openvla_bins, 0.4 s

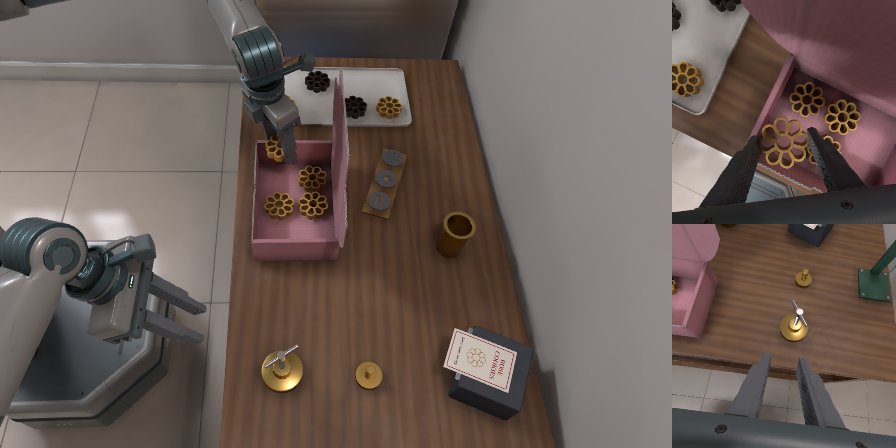R -215 149 787, 44 46 77, 4 85 -53, 35. L -115 -163 1085, 5 45 89, 61 70 -39, 63. Base. Camera 949, 6 -53 -85

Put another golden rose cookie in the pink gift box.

128 128 128 128 128 128 71 128 135 132 128 126 125 121 128 128 128
